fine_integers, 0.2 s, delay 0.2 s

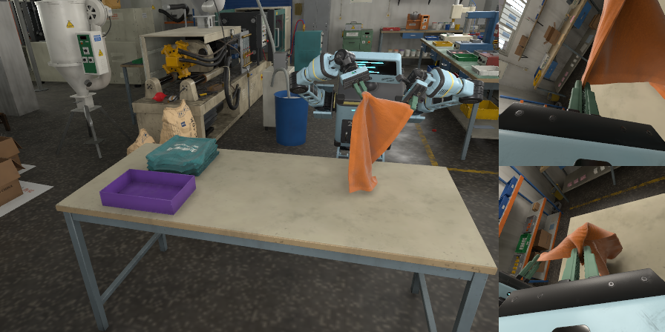R 653 -48 417, 67 44 -60, 29 -90 -33, 10. L 649 143 370, 92 -13 -38, -40 -37 -84, 3. Base. Camera 2165 -114 788, -87 -25 -43, -26 96 -3
65314,-4832,41693,-24698,-1819,-10895,981,64886,14340,36970,-17990,13344,-13274,262,0,0,0

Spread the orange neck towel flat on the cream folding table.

67846,-7695,43638,-24716,-2107,-11969,652,67505,12043,40942,-16638,14931,-12175,36,0,13,0
